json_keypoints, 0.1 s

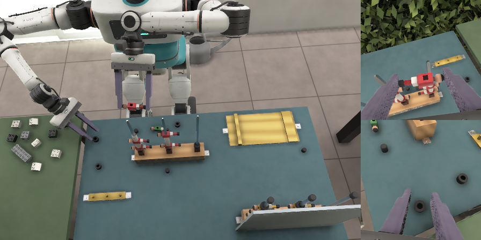R 420 -238 763, 28 55 -79, 89 -46 0, 37. L 465 0 1056, 70 -7 -71, -11 -99 0, 82. Base. Camera 943 182 1835, -47 -3 -88, 1 100 -4
{"right": {"points": [386.0, -303.8, 857.4, 394.9, -225.3, 762.8, 445.0, -251.5, 762.6]}, "left": {"points": [380.9, 9.0, 1141.0, 459.3, -50.2, 1055.5, 470.0, 50.8, 1055.7]}, "base": [0.0, 0.0, 0.000]}

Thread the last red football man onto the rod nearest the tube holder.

{"right": {"points": [385.6, -303.8, 857.5, 394.6, -225.1, 763.0, 444.6, -251.3, 762.8]}, "left": {"points": [405.3, -13.6, 1156.2, 490.2, -59.5, 1071.5, 490.3, 32.4, 1071.6]}, "base": [-0.1, 0.0, 0.000]}
